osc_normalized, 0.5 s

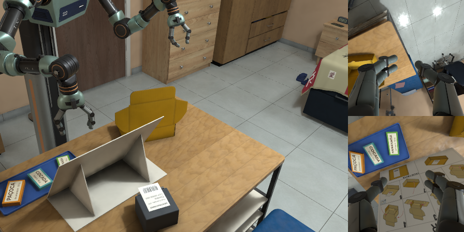R 465 -550 230, 8 0 -100, 67 74 5, 81, tips 0 -50 146, 12 49 147, -12 48 147. L 616 204 315, 40 -10 -91, 72 64 24, 37, tips 0 28 146, 12 -26 146, -12 -26 147. Base. Camera 1063 -1376 955, -23 80 -56, 94 32 7

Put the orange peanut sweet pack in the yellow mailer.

[-0.379, -0.440, -0.355, -0.019, 0.025, -0.183, -0.29, 0.000, 0.000, 0.000, 0.000, 0.000, 0.000, 0.000, 0.000, 0.000, -0.002, -0.001, 0.001, 0.000, 0.000, 0.000, 0.42, 0.000, 0.000, 0.000, 0.000, 0.000, 0.000, 0.000, 0.000, 0.000, 0.000, 0.000, 0.000]
